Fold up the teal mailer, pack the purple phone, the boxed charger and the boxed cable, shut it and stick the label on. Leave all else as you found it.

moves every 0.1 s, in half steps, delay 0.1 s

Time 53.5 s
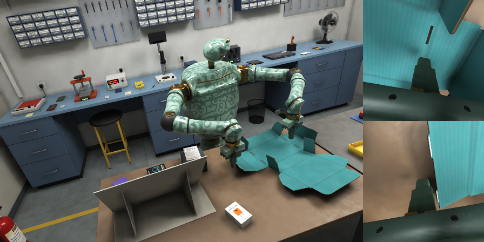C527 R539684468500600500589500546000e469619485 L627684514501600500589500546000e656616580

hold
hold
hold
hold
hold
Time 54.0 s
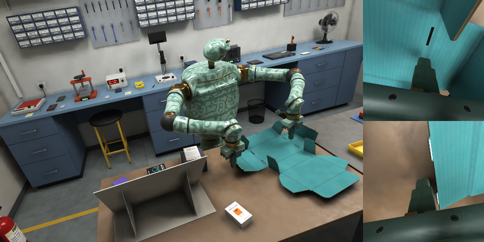C527 R539684468500600500589500546000e469619485 L627683514501600500589500546000e656616580

hold
hold
hold
hold
R501496502 L498498501500500500512
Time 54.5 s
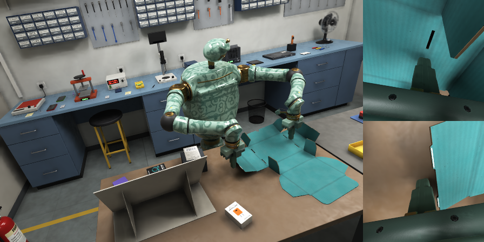C527 R539684468500600500589500546000e469619485 L627683514501600500589500546000e656616580

R497478504500502500500 L491498495
R497460508500504500523 L480500492500502500532
R504454513500504500500 L466500486500504500500
R514458520501504497537 L460504482500504500510
R527474522 L465510484498504501500
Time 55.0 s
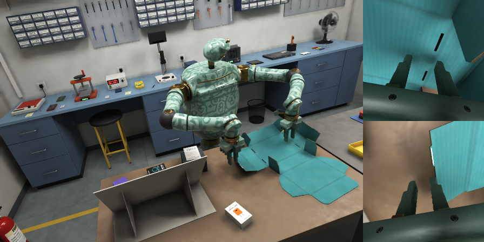C527 R539677470500600500590500544023e469614485 L623684512500600500590500544040e654617577

R535490525501500497536 L477518489
R539498525503500496500 L489518496500502500500
R537504524503500496522 L498516501
R530522521 L500516500
R526542516499500498504 L500518500
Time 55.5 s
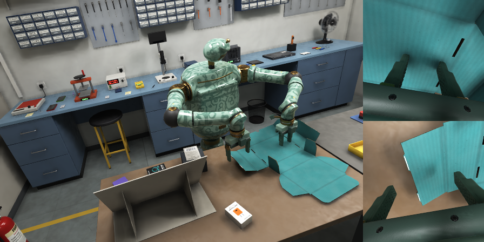C527 R548674476503600502590496543106e475613484 L618688509500600500591500542049e651619573

R519546511 L501518502
R510538506 L499518503
R504520503 L498514501
L500514500
hold
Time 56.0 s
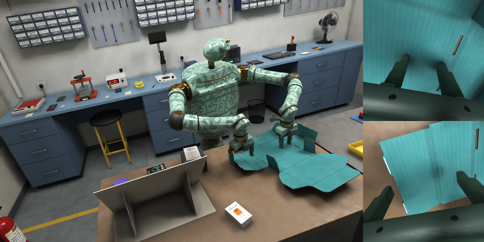C527 R552684479504600502590496543110e479618484 L618691509500600499591500542049e651621573

L501514502
hold
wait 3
R501500497
hold
hold
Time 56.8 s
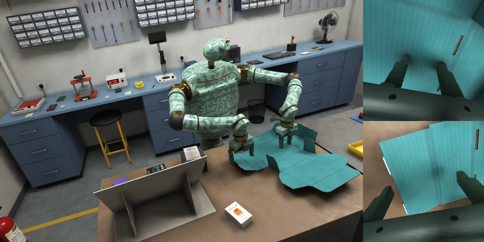C527 R552684479504600501590496543110e479619484 L618691509499600499591501542049e651622573

R502500499
hold
R502500499
R511502504
R519504511502502499500
R518500509
R513494505
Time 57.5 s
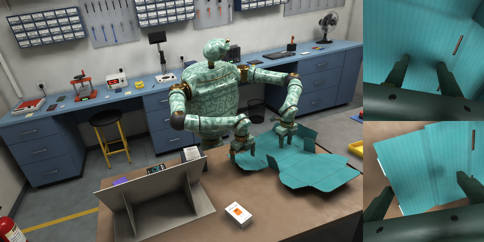C527 R554685480504600502590495542110e481619484 L618691509499600499591501542049e651622573

R516484505501500497500
R520474508504500494500
R522468509505498488500
R523466511508498480500
R526468512512500474500
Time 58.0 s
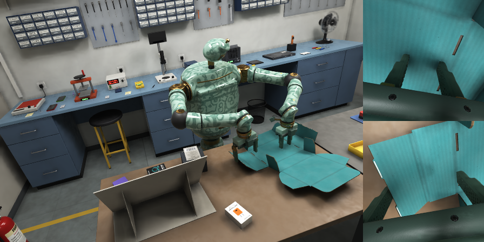C527 R559679482509600504590491542110e482617484 L618691509499600499591501542049e651622573

R526470512514500471500
R526474512514500473500
R529480513512500474500
R533492513510500479500
R536502514506500486490
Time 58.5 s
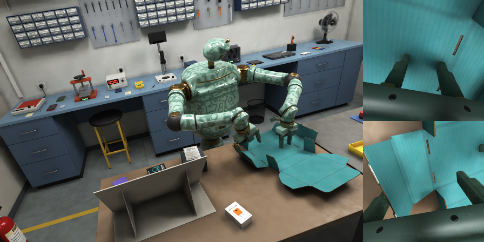C527 R566672485532594515585465539110e476620484 L618691509499600499591501542049e651622573

R535512516503500492500
R535520516
R537528515
R534526514503500501500
R505508502499500507500
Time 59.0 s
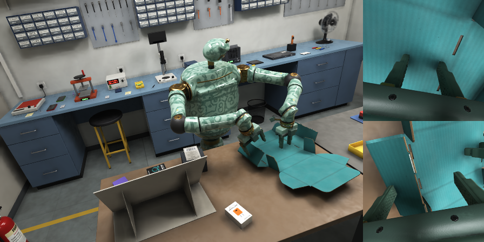C527 R574675489538591517582458538101e482624485 L618691509499600499591501542049e651622573

R475494490494500514484
R447498475486500527500
R429510466483500538475
R429526466483500538500
R440534469486500534491
